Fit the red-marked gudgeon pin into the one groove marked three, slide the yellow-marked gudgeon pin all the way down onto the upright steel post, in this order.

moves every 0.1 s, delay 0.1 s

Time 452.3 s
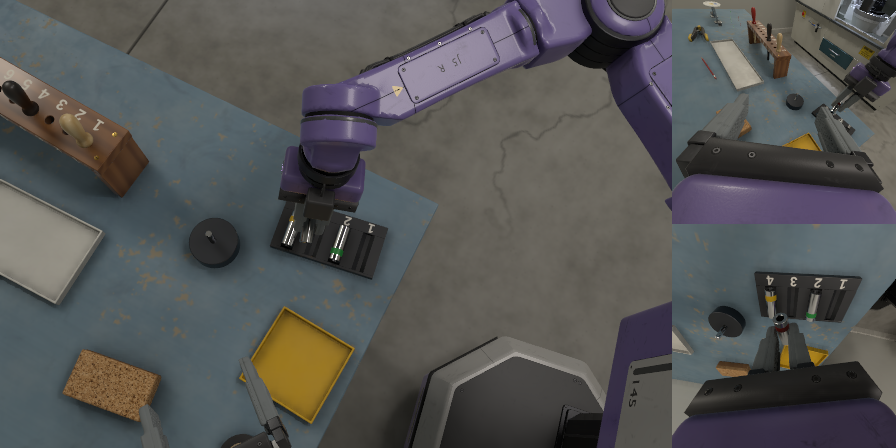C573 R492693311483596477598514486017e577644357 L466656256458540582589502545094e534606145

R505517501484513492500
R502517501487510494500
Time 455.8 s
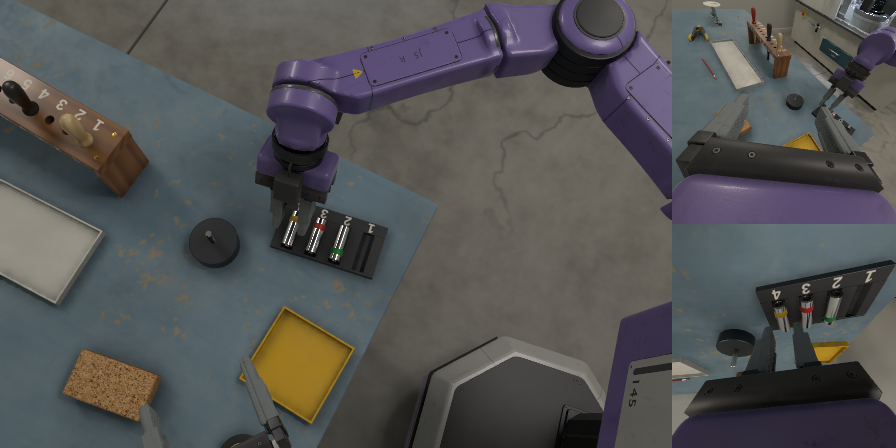C573 R484702314488591460595500470027e573651356 L466656256458540582589502545094e534606146

R500514500
R500514500
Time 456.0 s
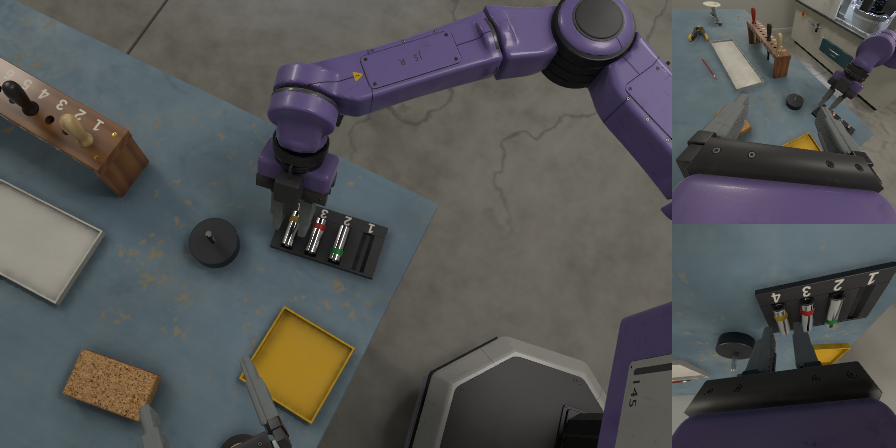C573 R484704314487591460595500469027e573652356 L466656256458540582589502545094e534606146

R501510500
R501507500
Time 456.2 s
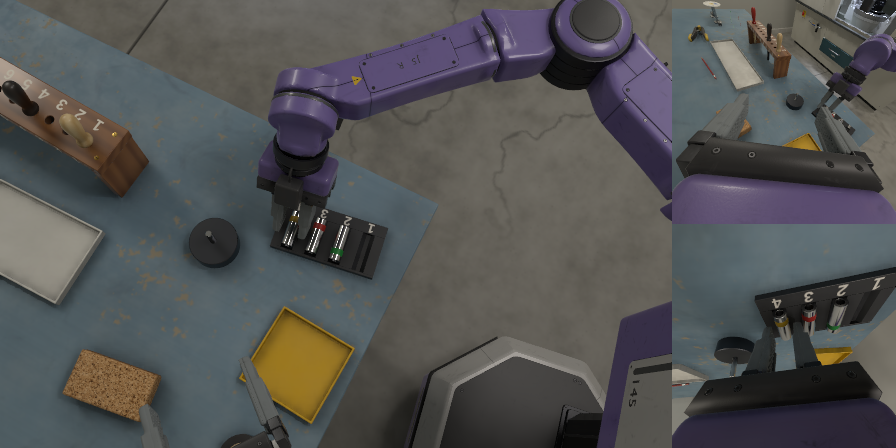C573 R484707314487591460595500469027e573653356 L466656256458540582589502545094e534606146

R500504500
hold
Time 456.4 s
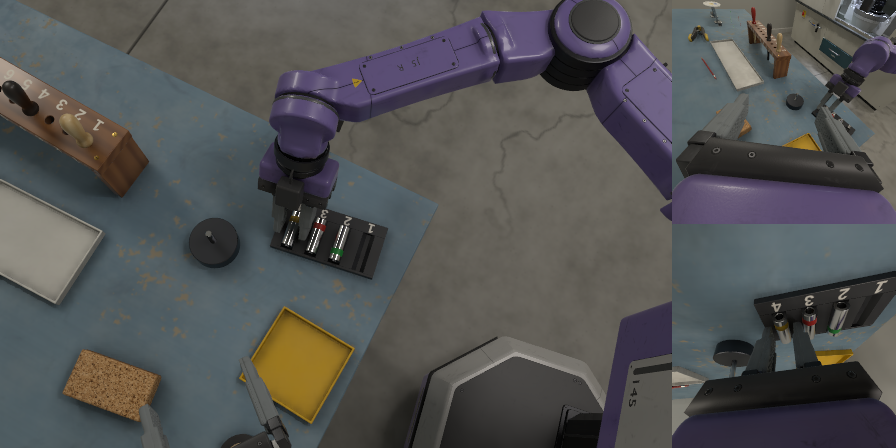C573 R485708314487591460595500469027e573654356 L466656256458540582589502545094e534606146

hold
R500500500500500500473
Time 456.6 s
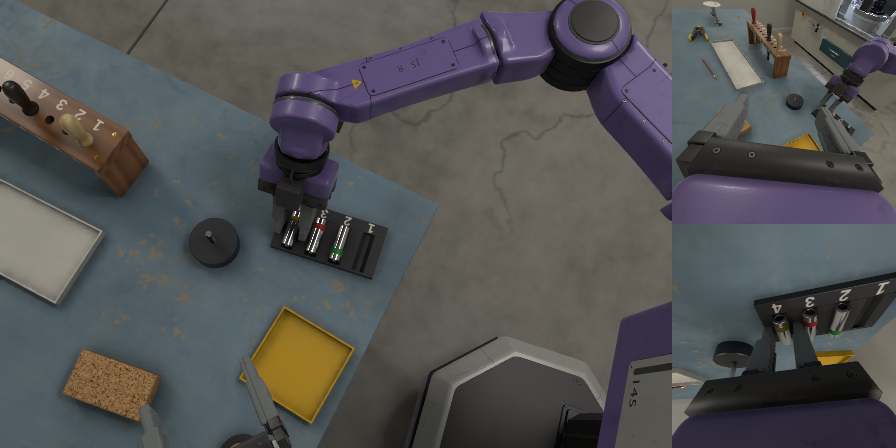C573 R484708314487591460595500469027e573654356 L466656256458540582589502545094e534606146

hold
hold
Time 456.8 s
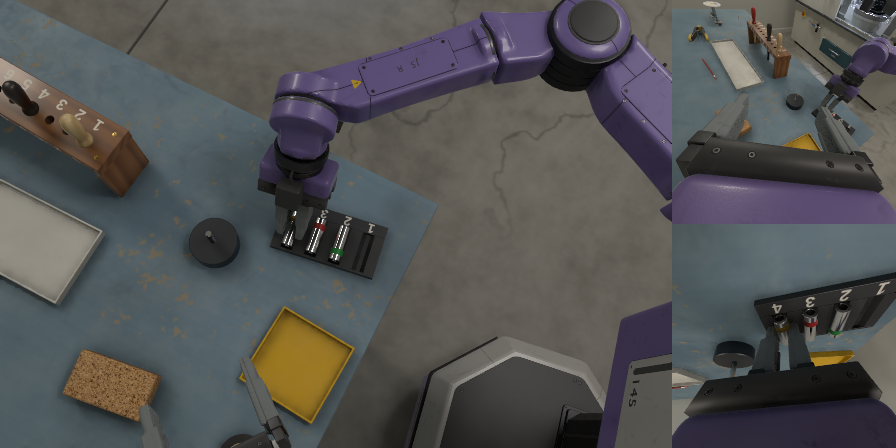C573 R484708314487591460595500469017e573654356 L466656256458540582589502545094e534606146

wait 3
R500492500
R500484500501499501500e502497501
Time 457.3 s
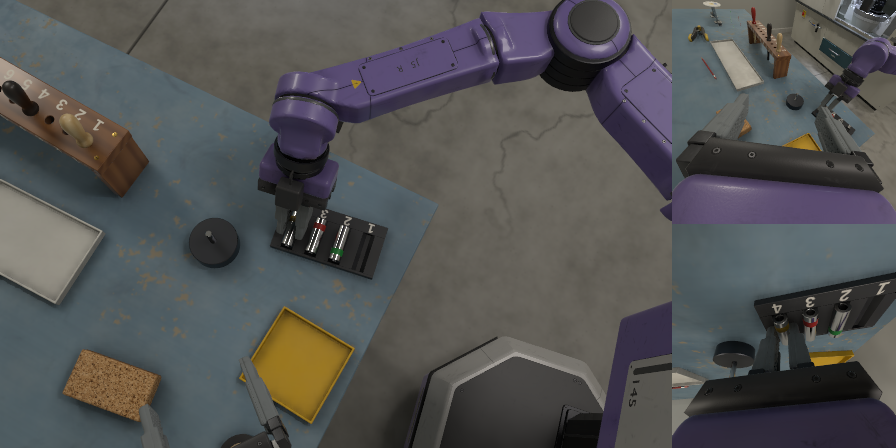C573 R484708314487591460595500469017e573654356 L466656256458540582589502545094e534606146

R500480500506495504500
R501481500512490506500
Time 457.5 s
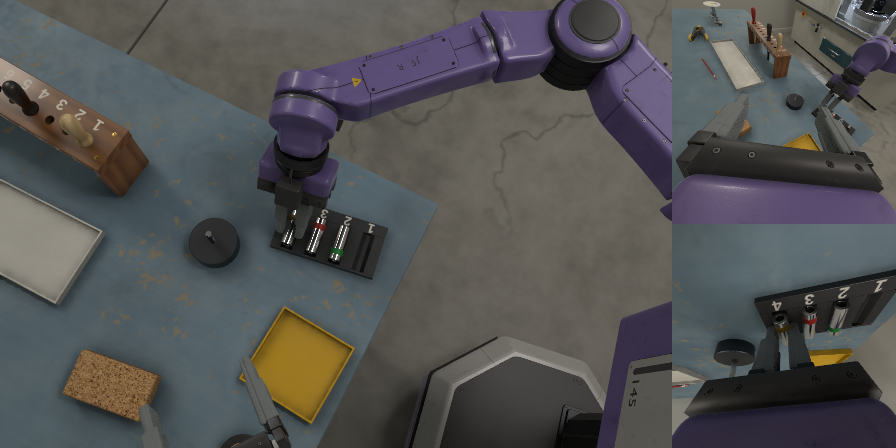C573 R484706314487591460595500469017e573653356 L466656256458540582589502545094e534606146

R500483499516487508500
R499484499517487508500
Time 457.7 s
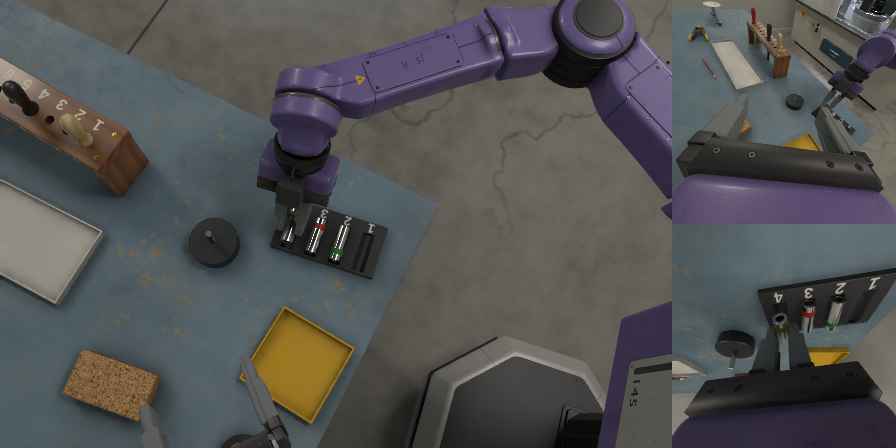C573 R485703314486593465597505474017e573652356 L466656256458540582589502545094e534606145

R498485499517487508500
R497485499517487508500
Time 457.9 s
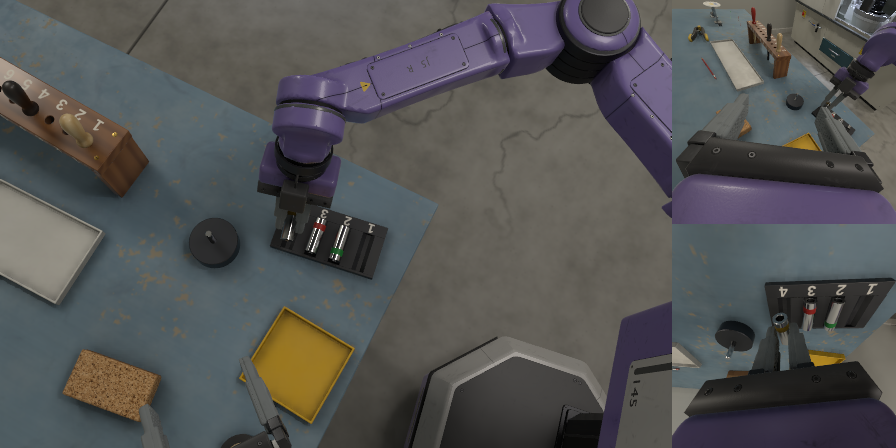C573 R484700314484595474598512483017e573649355 L466656256458540582589502545094e534606145

R496485499517487508500
R494485499517487509500
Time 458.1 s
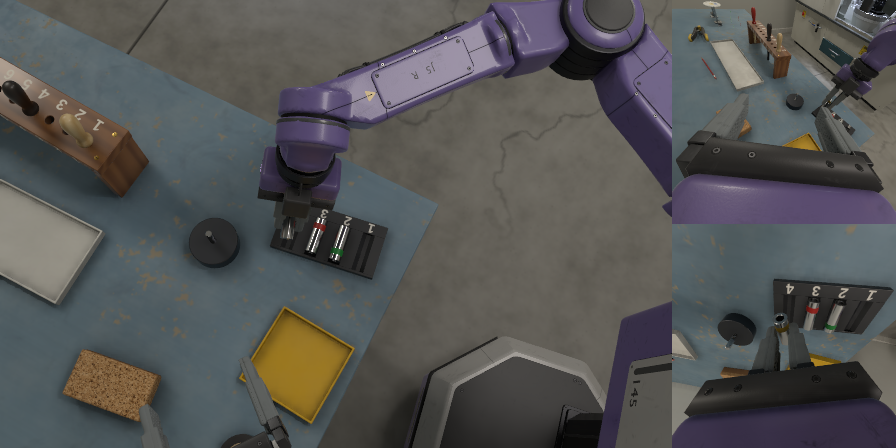C573 R484697313481596482598518493017e572646355 L466656256458540582589502545094e534606145

R493487498518487509500
R492487498518487509500
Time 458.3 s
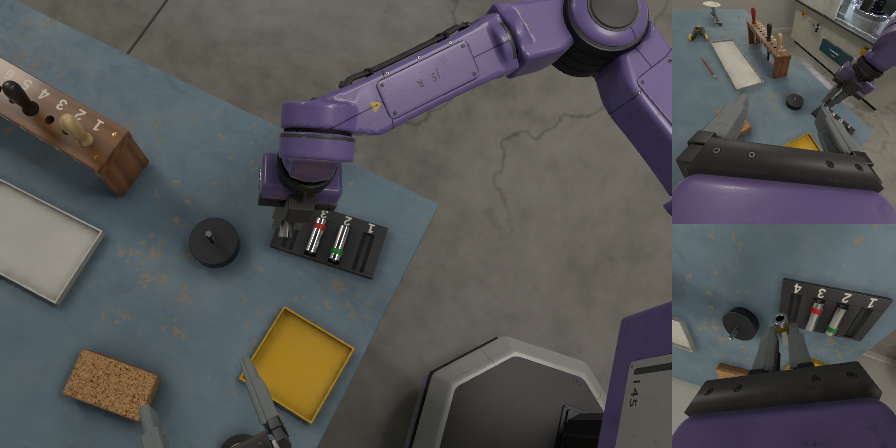C573 R483695313477597490597524503017e572643354 L466656256458540582589502545094e534606145

R491488498517487508500
R490489498517487508500
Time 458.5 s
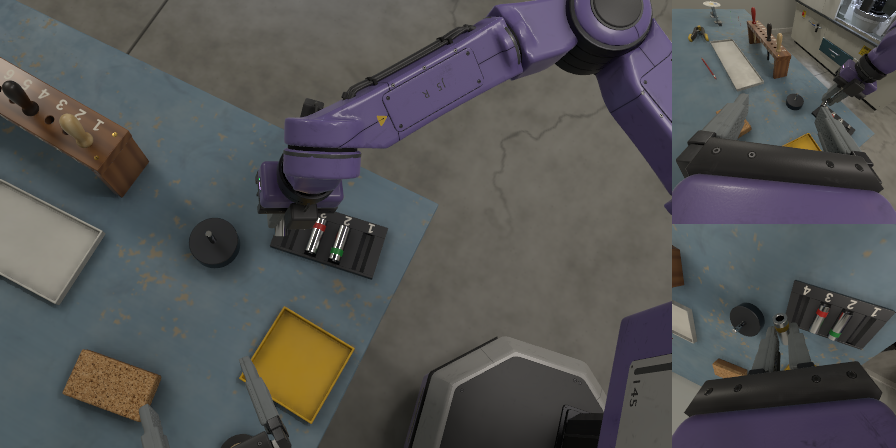C573 R482693313472596499595528514017e571640353 L466656256458540582589502545094e534606145

R489491498517487508500
R487492498517487509500
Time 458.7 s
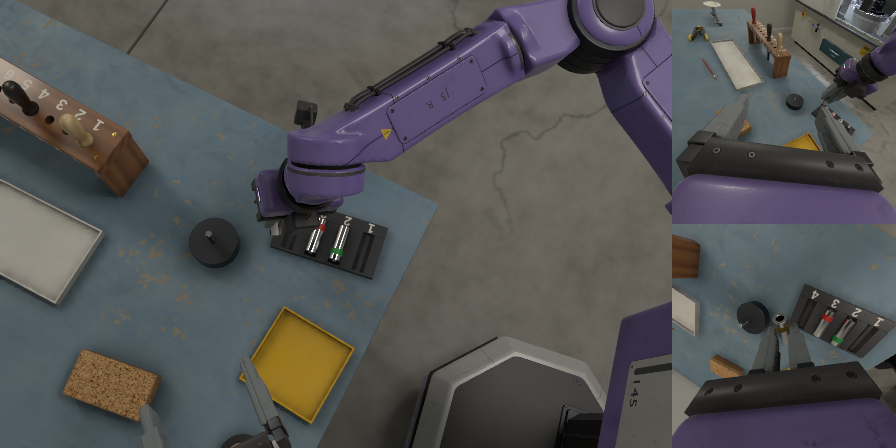C573 R480691313467594506592531524017e570638351 L466656256458540582589502545094e534606145

R487493498517487509500
R486493498517487509500
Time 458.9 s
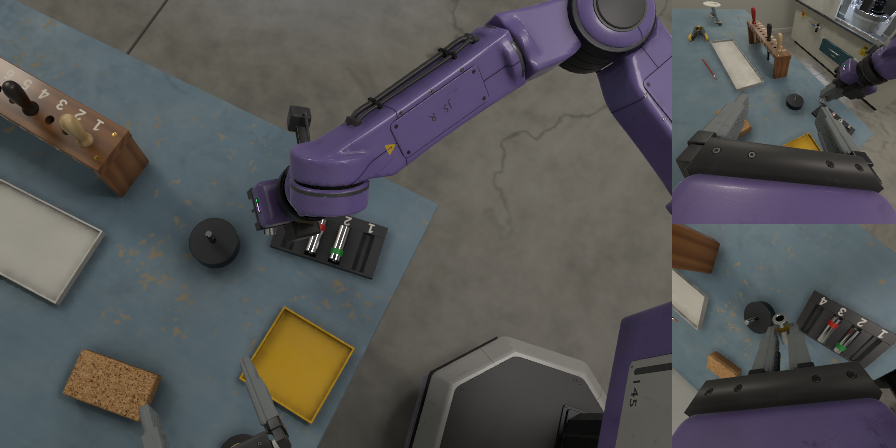C573 R478689312461591513588532535017e570636350 L466656256458540582589502545094e534606145

R486494498517487508500
R486495498517487508500
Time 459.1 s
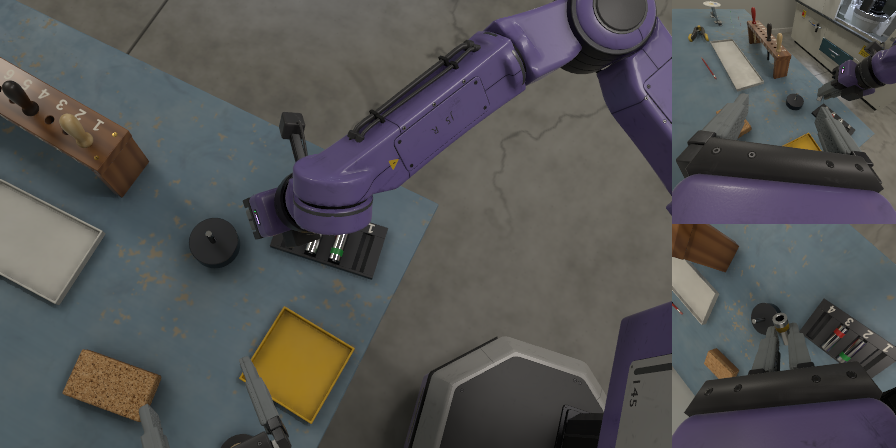C573 R476688312457588518584533543017e569635349 L466656256458540582589502545094e534606145

R486496498517487508500
R486496498517487509500
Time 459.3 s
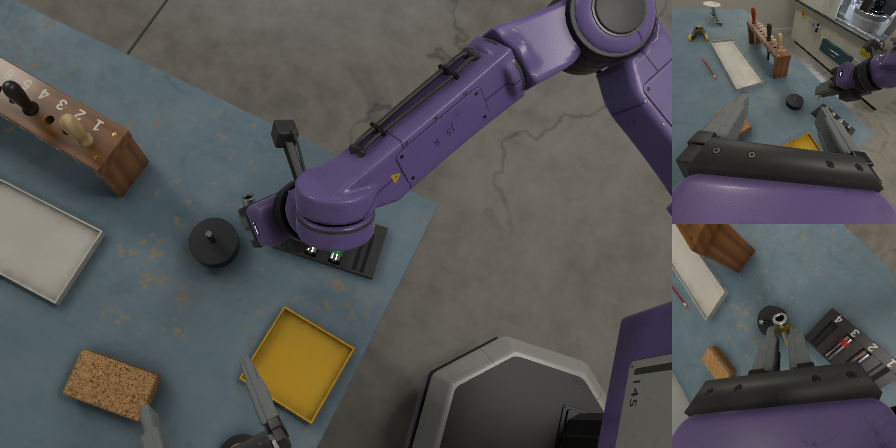C573 R473687312449583524578531555017e568633348 L466656256458540582589502545094e534606145

R486495498517486509500
R486495498517486509500
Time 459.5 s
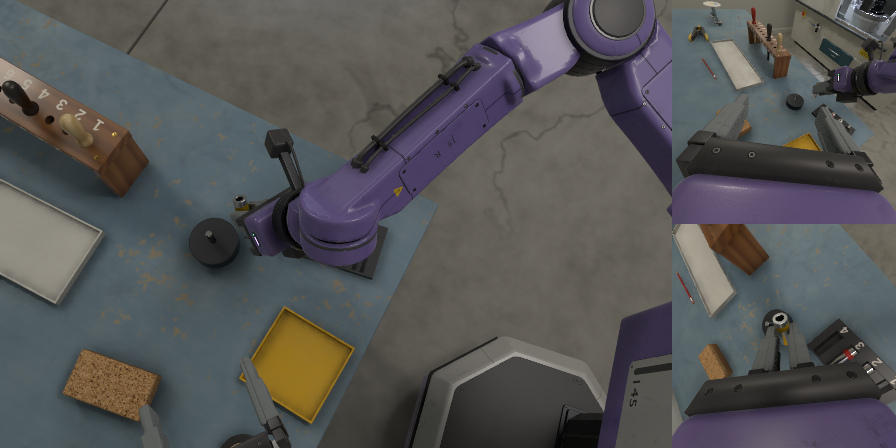C573 R470687311443577528571529564017e567633347 L466656256458540582589502545094e534606145

R486496498517487509500
R486496498517487509500
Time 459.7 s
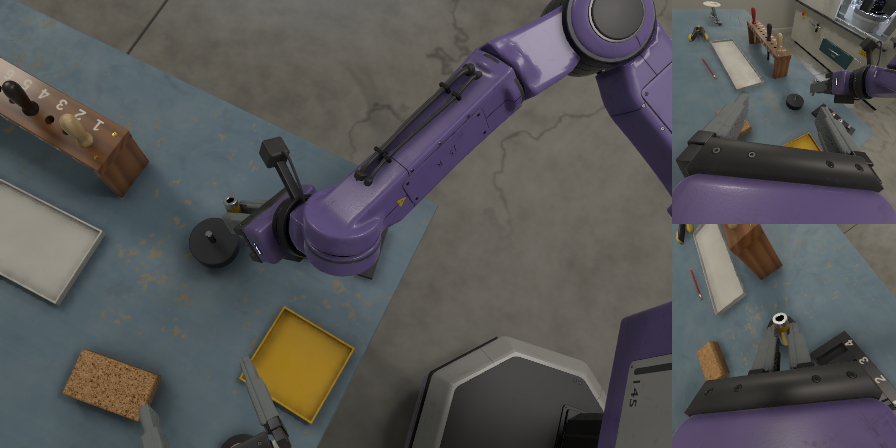C573 R467686311437571531564525573017e567632346 L466656256458540582589502545094e534606145

R486496498517487509500
R486496498517487508500
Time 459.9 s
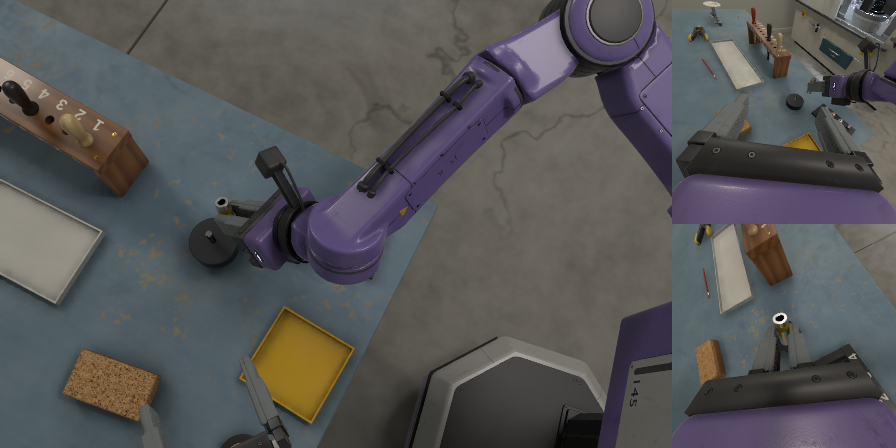C573 R465685311430564533557520580017e566632345 L466656256458540582589502545094e534606145

R485497499517487508500
R486498499516487508500
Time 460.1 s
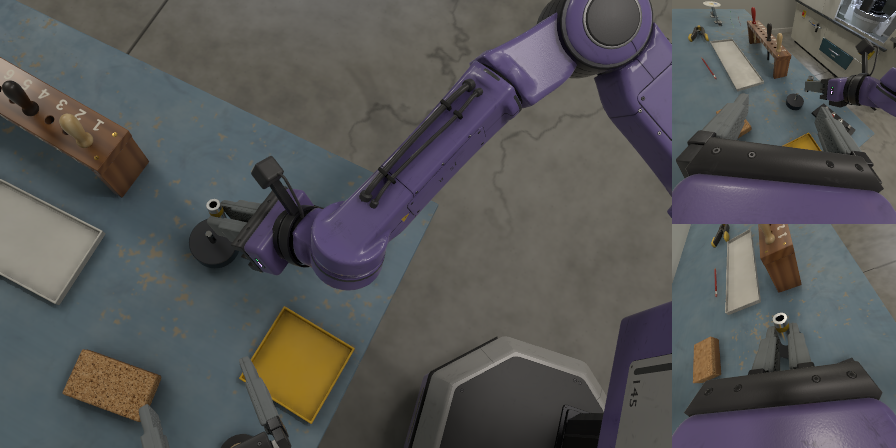C573 R462685310425557533549514586017e566631345 L466656256458540582589502545094e534606145

R488503499514489507500
R492508499510492506500
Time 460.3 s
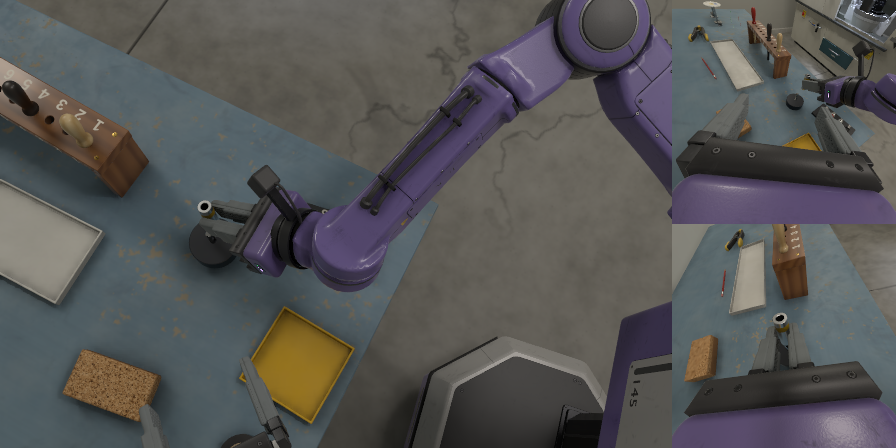C573 R460684310420550533541507591017e565632344 L466656256458540582589502545094e534606145

R496508499506495504500
hold
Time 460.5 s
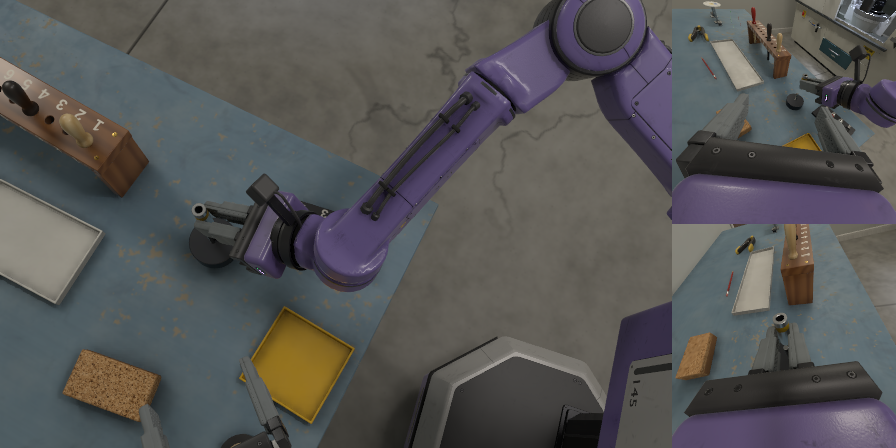C573 R458685310416544531536502593017e564632344 L466656256458540582589502545094e534606145

hold
hold
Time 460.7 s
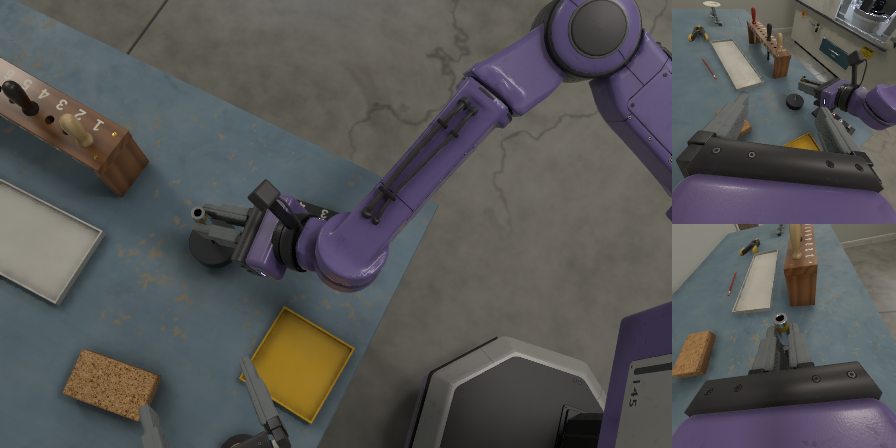C573 R457687310414542530534501594017e564633344 L466656256458540582589502545094e534606145

hold
R500501499
R500503498
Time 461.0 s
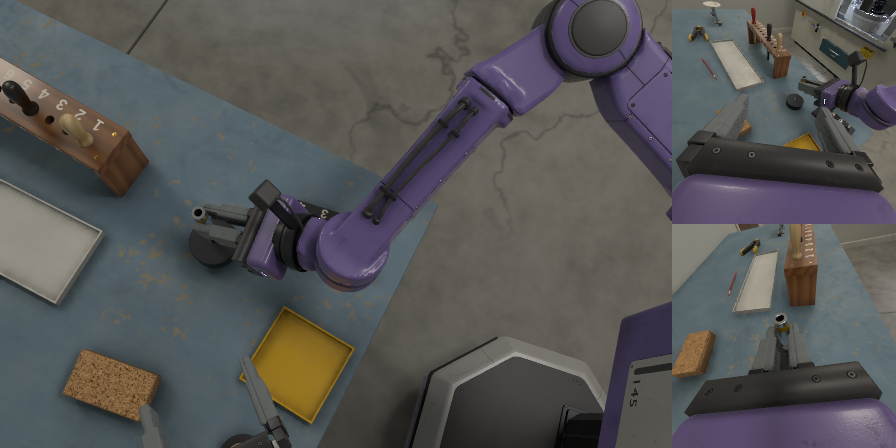C573 R458686310414542530534501594017e564633344 L466656256458540582589502545094e534606145

R500505497
R501506497
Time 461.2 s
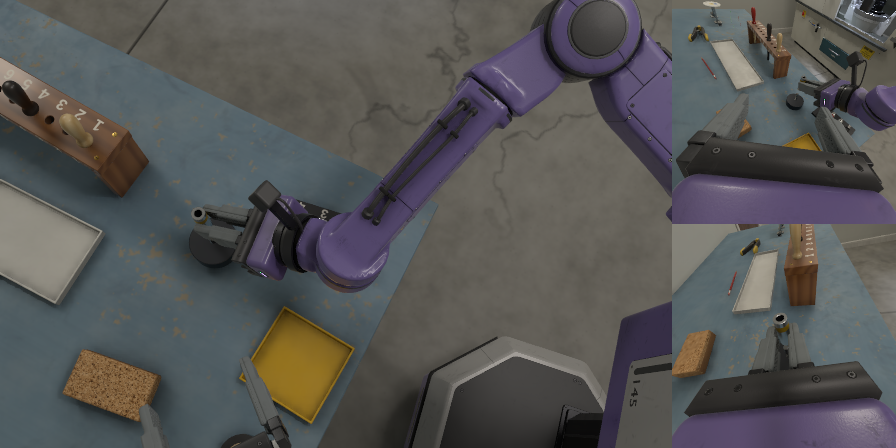C573 R457687310414542530534501594017e564633344 L466656256458540582589502545094e534606145

R501506498
R501507498
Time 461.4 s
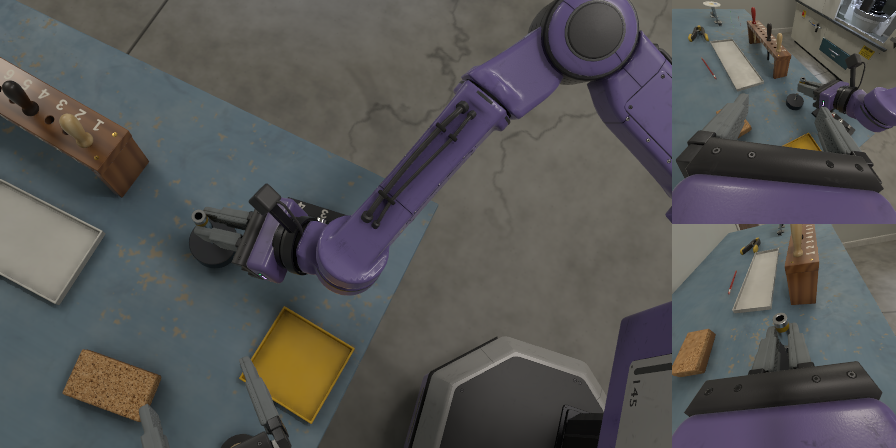C573 R457688309414542530534501594017e563634344 L466656256458540582589502545094e534606145

R500506499
R500506499
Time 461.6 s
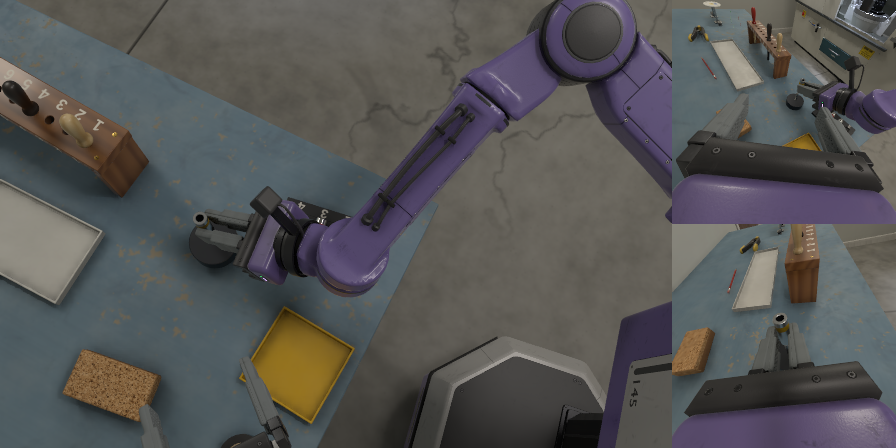C573 R458689309414542530534501594017e563634343 L466656256458540582589502545094e534606145

R500506500
R500506500
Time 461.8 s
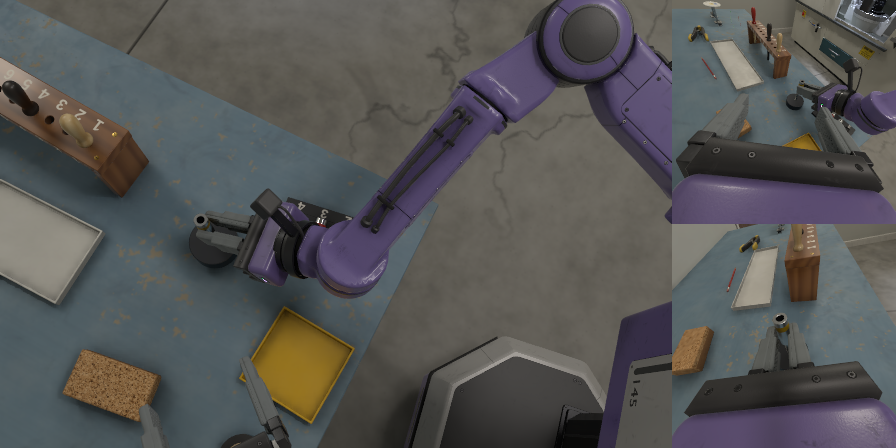C573 R458690309414542530534501594017e563635343 L466656256458540582589502545094e534606145

R500506500
R500506500
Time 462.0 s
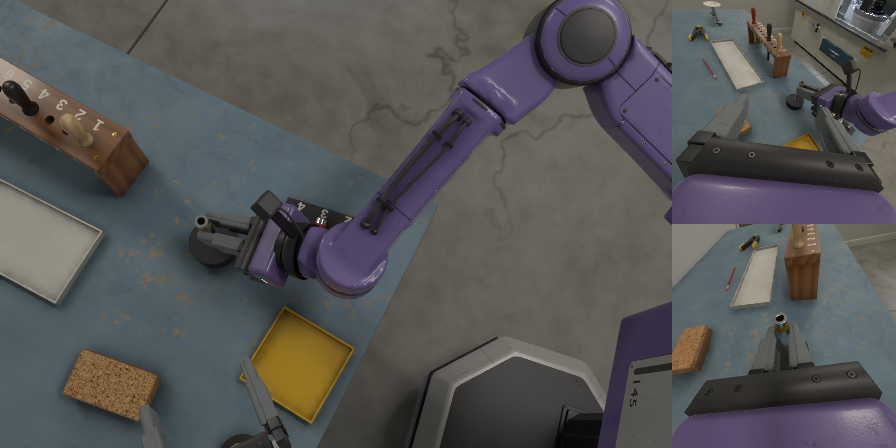C573 R458691309414542530534501594017e562636343 L466656256458540582589502545094e534606145

R500507500
R501507500
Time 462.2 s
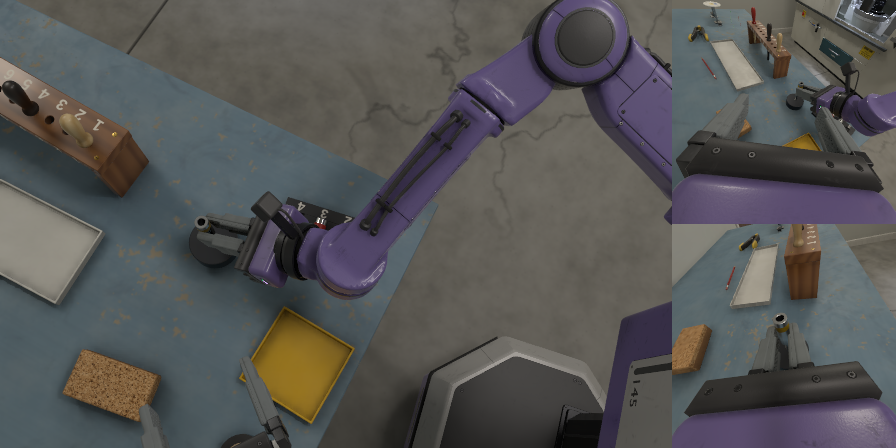C573 R457692309414542530534501594017e562636343 L466656256458540582589502545094e534606145

R501507500
R501506500
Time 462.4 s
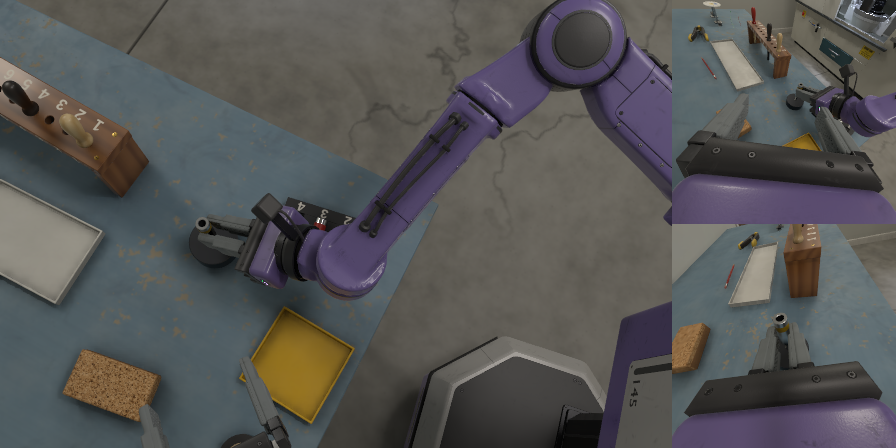C573 R457694309414542530534501594017e562637343 L466656256458540582589502545094e534606145

R501507500
R501506500
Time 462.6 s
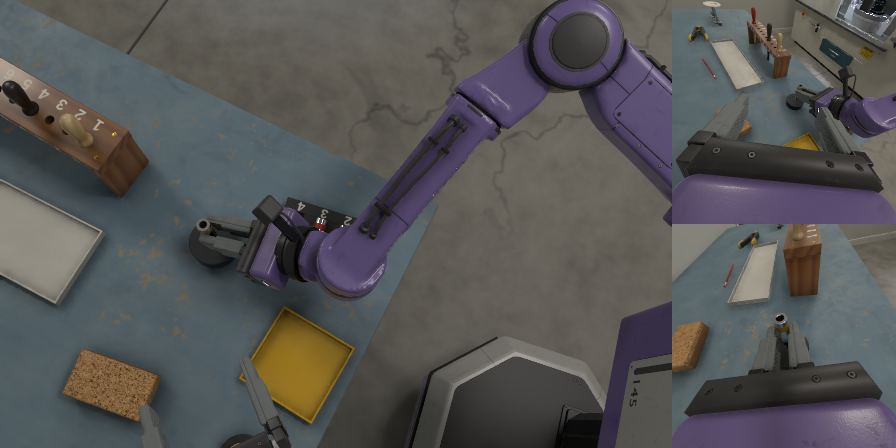C573 R457695309414542530534501594017e561637343 L466656256458540582589502545094e534606145

R501507500
R501506500
